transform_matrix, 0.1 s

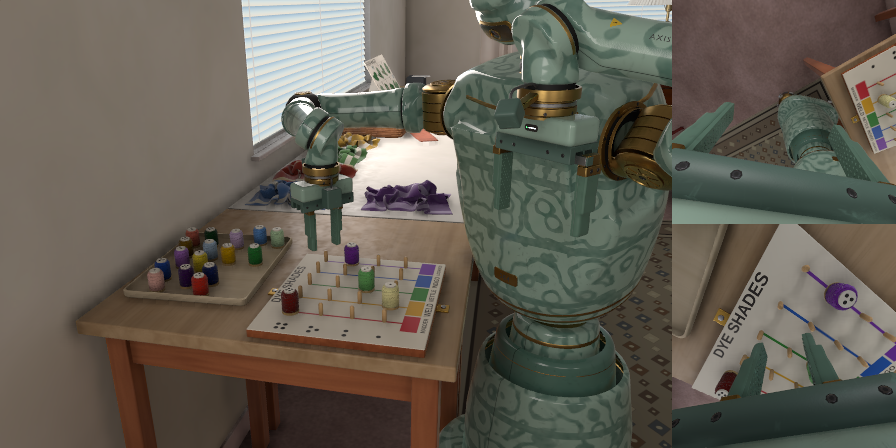R 451 -195 96, 0 0 -100, -100 -3 0, 42. L 406 271 276, 0 0 -100, 0 -100 0, 110. Base. Camera 968 746 524, -47 -81 -35, -86 51 -3
right matrix: 0.029 -1.000 0.001 0.451 -1.000 -0.029 0.003 -0.195 -0.003 -0.001 -1.000 0.096; gripper: 0.042
left matrix: 1.000 0.002 -0.002 0.406 0.002 -1.000 0.001 0.271 -0.002 -0.001 -1.000 0.276; gripper: 0.110
base: 0.000 0.000 0.000

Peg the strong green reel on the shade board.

right matrix: 0.090 -0.996 0.006 0.474 -0.996 -0.090 -0.003 -0.247 0.003 -0.006 -1.000 0.095
left matrix: 1.000 0.003 -0.003 0.406 0.003 -1.000 0.001 0.271 -0.003 -0.001 -1.000 0.276
